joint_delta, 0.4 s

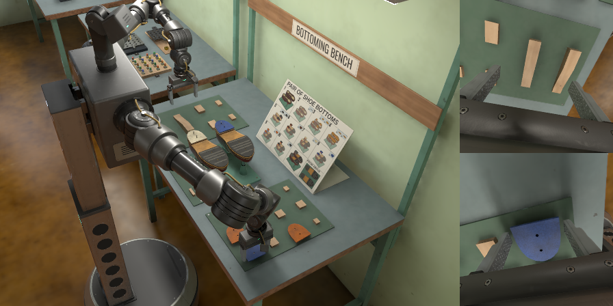R joints 79 74 -121 108 -51 -15 29, 340 -503 19, 0 0 -100, -100 -2 0, 82. L joints 104 41 -115 132 -71 -2 -89, 401 268 191, 0 0 -100, -100 -4 0, 108. Torso joints 839. Base. Camera -173 -1308 1315, 34 67 -66, 89 -45 0

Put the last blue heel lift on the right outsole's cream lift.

R500500500501500499501487
